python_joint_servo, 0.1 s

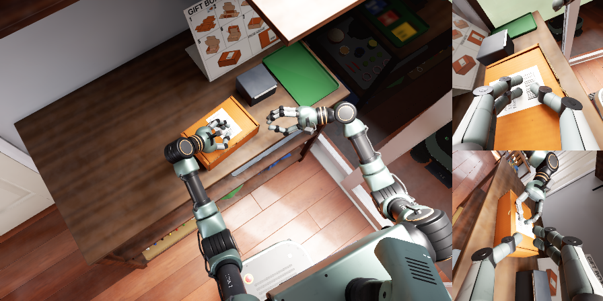R joints 14 21 98 86 -71 -33, 565 -143 1011, 40 88 -27, 52 3 85, 16, tips 0 -17 146, 12 16 147, -12 16 147. L joints 35 -7 72 45 -88 -3, 631 -3 953, 19 -78 -59, -93 5 -36, 11, tips 0 13 144, 12 -15 147, -12 -15 147. Torso joints 719. Base. Camera 201 226 2089, 30 -16 -94, -46 -89 1
right.servo_j([0.236, 0.370, 1.719, 1.507, -1.246, -0.574])
right.gripper.move(0.016)
right.move_thumb(0.000, -0.017, 0.146)
right.move_index(0.012, 0.016, 0.147)
right.move_middle(-0.012, 0.016, 0.147)
left.servo_j([0.617, -0.127, 1.250, 0.782, -1.535, -0.057])
left.gripper.move(0.011)
left.move_thumb(0.000, 0.013, 0.144)
left.move_index(0.012, -0.015, 0.147)
left.move_middle(-0.012, -0.015, 0.147)
torso.move(0.719)
base.move(0.000, 0.000, 0.000)

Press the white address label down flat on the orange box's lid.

right.servo_j([0.233, 0.372, 1.727, 1.507, -1.245, -0.570])
right.gripper.move(0.055)
right.move_thumb(0.000, -0.039, 0.146)
right.move_index(0.012, 0.038, 0.147)
right.move_middle(-0.012, 0.038, 0.147)
left.servo_j([0.624, -0.122, 1.298, 0.773, -1.578, -0.016])
left.gripper.move(0.066)
left.move_thumb(0.000, 0.050, 0.144)
left.move_index(0.012, -0.038, 0.147)
left.move_middle(-0.012, -0.041, 0.146)
